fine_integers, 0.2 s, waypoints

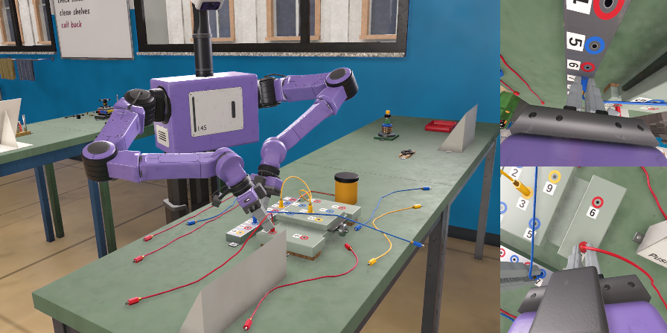R 501 -52 71, 27 44 -86, 86 -51 1, 12. L 380 -12 48, 21 -47 -86, 91 41 1, 12. Base. Camera 1517 -715 605, -82 49 -29, 52 85 -3
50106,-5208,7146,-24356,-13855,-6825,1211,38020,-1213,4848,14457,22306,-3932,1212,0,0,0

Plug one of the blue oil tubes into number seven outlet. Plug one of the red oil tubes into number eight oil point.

50134,-5395,5847,-24435,-13893,-6558,18,38140,-1222,3749,14561,22436,-3907,12,5,0,2
